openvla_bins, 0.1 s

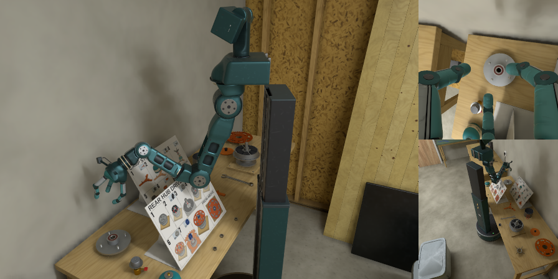R -422 230 1258, -45 84 30, 68 9 73, 65, tips 0 -41 152, 36 21 152, -35 20 152. Base. Camera 996, -2 -91 -42

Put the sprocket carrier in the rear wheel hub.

128 129 128 130 135 115 113 128 128 128 128 128 128 128 128 128 128 128 128
